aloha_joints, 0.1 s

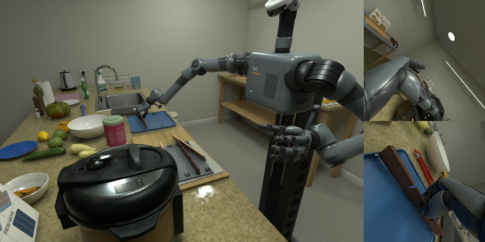R joints 59 73 -115 54 56 3 39, 612 -673 47, 8 -41 -91, 99 12 3, 3, tips 17 37 123, 24 56 124, 6 55 125, -13 42 57. L joints -52 29 20 137 -101 -14 -126, 403 367 351, 90 -39 17, -39 -92 -6, 96, tips 17 13 122, 29 -106 123, 6 -107 125, -18 -107 121. Torso joints 808. Base. Camera 778 748 598, -29 -87 -39, -94 33 -2
[-0.909, 0.500, 0.358, 2.390, -1.767, -0.238, -2.204, 1.00, 0.017, 0.013, 0.122, 0.029, -0.106, 0.123, 0.006, -0.107, 0.125, -0.018, -0.107, 0.121, 1.034, 1.266, -2.006, 0.936, 0.979, 0.051, 0.678, 0.03, 0.017, 0.037, 0.123, 0.024, 0.056, 0.124, 0.006, 0.055, 0.125, -0.013, 0.042, 0.057, 0.808, 0.000, 0.000, 0.000]

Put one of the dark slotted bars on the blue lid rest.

[-0.910, 0.501, 0.358, 2.390, -1.767, -0.238, -2.203, 1.00, 0.017, 0.013, 0.122, 0.029, -0.106, 0.124, 0.006, -0.107, 0.125, -0.018, -0.107, 0.121, 1.070, 1.237, -2.111, 0.896, 1.014, 0.099, 0.719, 0.00, 0.019, 0.055, 0.116, 0.023, 0.047, 0.121, 0.006, 0.046, 0.120, -0.013, 0.041, 0.057, 0.808, 0.000, 0.000, 0.000]
